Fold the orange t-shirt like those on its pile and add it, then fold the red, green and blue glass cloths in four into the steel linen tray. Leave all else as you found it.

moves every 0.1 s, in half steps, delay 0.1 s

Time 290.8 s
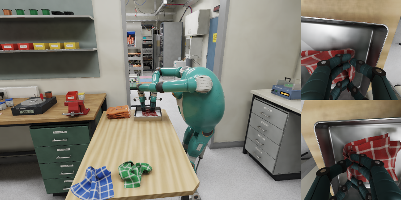C519 R501659638489599507503507400000t500494642i512507644m488506644e520577704 L479658637510599507496493600000t500507642i512493644m488493645e520587577

R502498500t500498501i500501500m500502500 Lt500500501i500499500m500500499
Rt500491503i500506502m500507502 L500498500t500507503i500494503m500494502
Rt500490503i500507502m500508502 Lt500508503i500493503m500493502
Lt500507502m500493502
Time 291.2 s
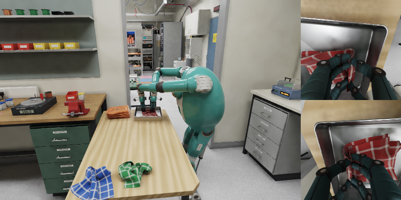C519 R502659638489599507503507400000t500493643i512508645m488507645e520577704 L478658637510599507496493600000t500508643i512491644m488492645e520586577

Rt500495501i500505501m500505501 Lt500506501i500495501m500495501
R500498500t500497500i500504500m500504500 Lt500504500i500497500m500496500
hold
hold
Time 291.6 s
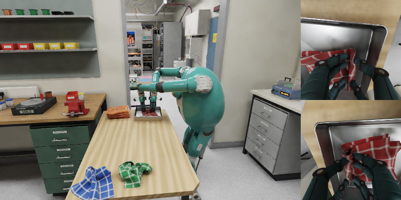C519 R502659638489599507503507400015t500483645i512515647m488515647e520577704 L478658637510599507496493600015t500517646i512485647m488485647e520586577

Rt500496500i500504500m500504500 L500498500t500503500i500496500m500496500
Ri500503500m500503500
R500498500
Rt500499500 Lm500499500
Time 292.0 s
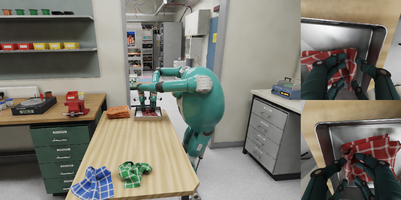C519 R502658638489599507503507400023t500479645i512519647m488519647e521577704 L478657637510599507496493600023t500520646i512481647m488480647e520586577

hold
hold
hold
hold
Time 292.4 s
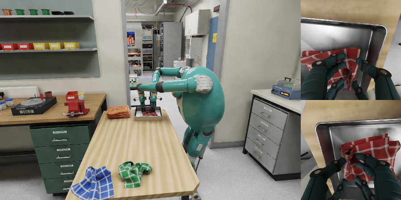C519 R502658638489599507503507400024t500479645i512520647m488520647e521577704 L478657637510599507496493600024t500521646i512480647m488480647e520586577

R500484500i500501500m500501500 L500482500t500501500
R500468500t500499500 L498466500m500499500
R502458498 L496458498
R504460498i500501500m500501500 L498462498t500501500i500499500
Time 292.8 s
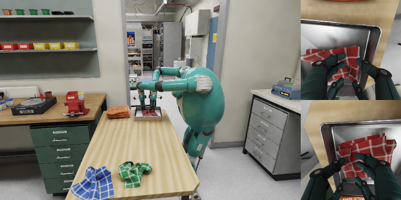C519 R502654638489599507503507400025t500478645i512520647m488520647e521575704 L478653637510599507496493600024t500521646i512480647m488480647e519584576

R502458498 L498460498
R502460496m500501500 L498460496t500501500m500499500
R502460490 L498460492
R505458486t500499500i500501500 L495458486t500501500i500499500
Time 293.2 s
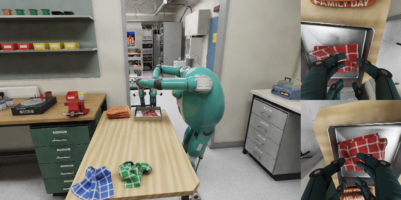C519 R502645637489599507503507400026t500478645i512521647m488521647e521570705 L478644636510599507496493600026t500522646i512479647m488479647e517580573

R507458480 L495456480
R507460480 L495460478
R505476486 L497476486
L498492496
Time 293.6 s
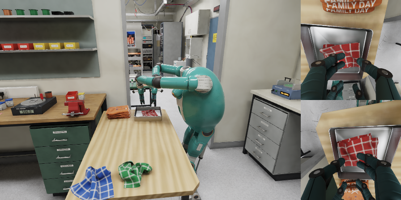C519 R503636633489599507503507400028t500477645i512522647m488522647e520566703 L477636632510599507496493600028t500523646i512478647m488478647e513575567

R500500500
hold
hold
hold
B500501500
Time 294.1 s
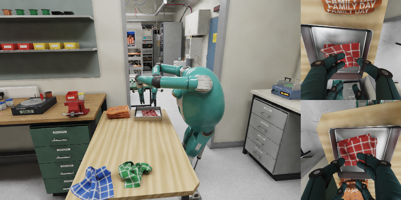C519 R503636633489599507503507400028t500477645i512522647m488522647e519565702 L477635632510599507496493600028t500523646i512478647m488478647e513574567

B500504500
B499507501
B499511502
B499515502
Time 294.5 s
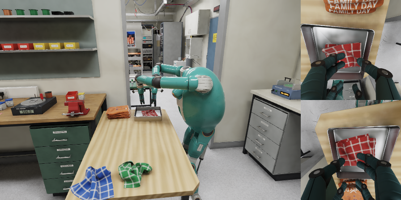C519 R503636632489599507503507400028t500477645i512522647m488522647e519565701 L477635631510599507496494600028t500523646i512478647m488478647e513574565

B499518502
B499521503
B498524503
B498527503
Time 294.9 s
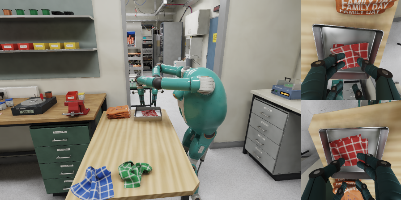C519 R504636624489599507503507400028t500477645i512522647m488522647e519565693 L477635623510599507495493600028t500523646i512478647m488478647e514574557

B498530504
B498533505
B497534505
B497536504
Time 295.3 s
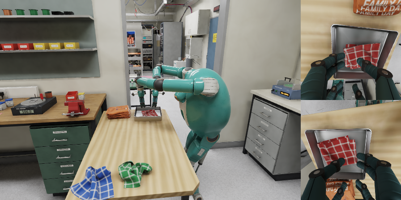C519 R505636608489599506505507400028t500477645i512522647m488522647e520565679 L479635607510599507494493600028t500523646i512478647m488478647e516574544

B497537504
B498539505
B498539505
B497539505
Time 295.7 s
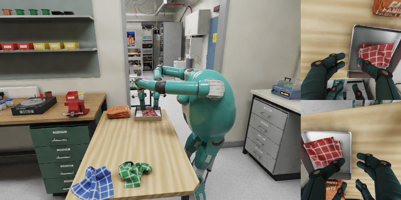C519 R507636591489599506506507400028t500477645i512522647m488522647e520565663 L480635589510599507492493599028t500523646i512478647m488478647e518574527

B497539505
B497539505
B497538505
B497537505
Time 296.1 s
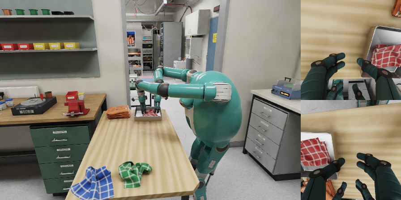C519 R509636573489599506508507401028t500477645i512522647m488522647e521565645 L483635570510599508491493599028t500523646i512478647m488478647e521574509

B498535505
B498533504
B498531504
B498529504
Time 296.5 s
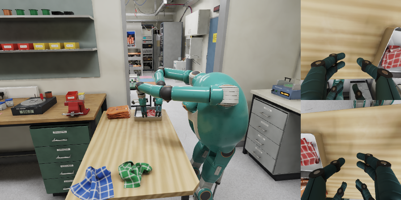C519 R511636557489599506509507401028t500477645i512522647m488522647e522565629 L484635554510599508489493599028t500523646i512478647m488478647e524574493

B498526504
B498523503
B498519502
B499516502
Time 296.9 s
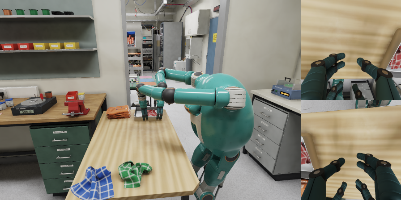C519 R512636546488599506510507401028t500477645i512522647m488522647e523565616 L486635543509599508488493599028t500523646i512478647m488478647e526574480

B499513502
B500509501
B500505500
hold
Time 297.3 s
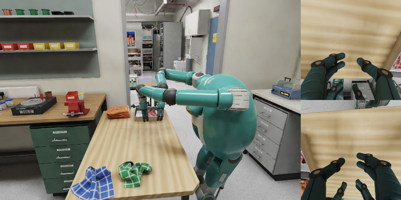C519 R513636540488599506510507401028t500477645i512522647m488522647e524565610 L487635537509599508488493599028t500523646i512478647m488478647e528574474

hold
hold
hold
hold
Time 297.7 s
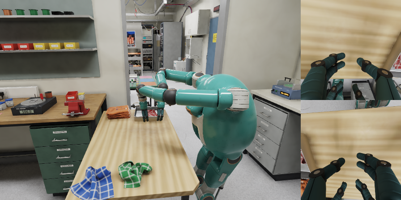C519 R513636540488599506510507401028t500477645i512522647m488522647e524565610 L487635537509599508488493599028t500523646i512478647m488478647e528574474

L495494473498496502500
L492488447498490504500
L490486430498488504500
L492488433496488503500
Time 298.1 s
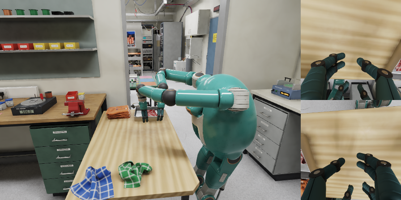C519 R513636540488599506510507401028t500477645i512522647m488522647e524565610 L486634531508599507485494599028t500523646i512478647m488478647e525573467

L492492433496488503500
L492494435496488502500
L494494435496488502500
L494494433496488503500
